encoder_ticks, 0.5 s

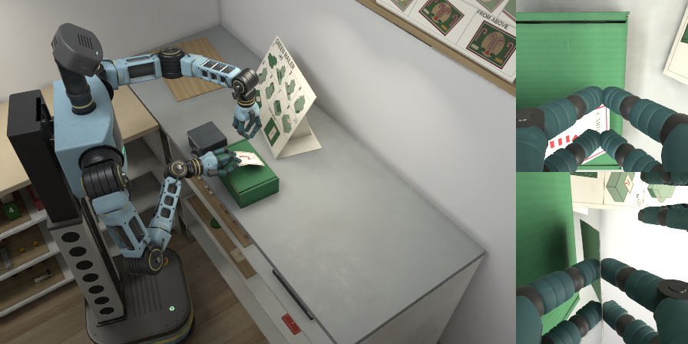R joints 7 26 -55 125 -38 -58 59, 475 -25 146, 94 23 -25, 25 5 97, 0, tips 19 -7 130, 19 5 131, -19 6 131, -19 -6 131. L joints 83 16 -78 71 -100 97 66, 545 59 178, 0 -1 -100, 97 22 0, 0, tips 19 7 130, 19 -6 131, -19 -8 131, -19 5 130. Torso joints 703. Base. Camera 237 -1227 1394, 17 66 -73, 96 -28 -2
2132,2344,1426,3475,1612,1391,2722,0,19,-7,130,19,5,131,-19,6,131,-19,-6,131,2993,2231,1165,2852,915,3155,2800,0,19,7,130,19,-6,131,-19,-8,131,-19,5,130,703,0,0,2048

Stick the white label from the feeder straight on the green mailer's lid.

2106,2343,1420,3436,1568,1425,2763,0,19,0,127,19,-6,125,-19,-7,125,-19,7,125,2964,2133,1135,2748,885,3101,2797,0,19,5,130,19,-2,129,-19,-5,129,-19,2,128,703,0,0,2048
